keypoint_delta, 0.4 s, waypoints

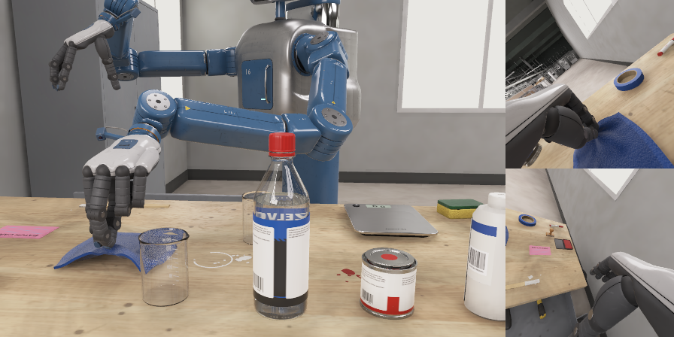R -489 -26 1256, 0 100 0, -77 0 -64, 136, tips 21 -15 175, 30 148 177, 6 149 178, -18 150 173, -40 147 146. L -257 245 685, -5 96 -28, 15 28 95, 0, tips 20 -56 177, 30 -68 177, 11 -73 178, -15 -61 79, -31 -59 72. Camera 1199, 0 18 98, 100 0 0

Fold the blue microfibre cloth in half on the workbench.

R500500500 L514489574490479441489464438t506456480i497518491m496518489r500500500l501500500
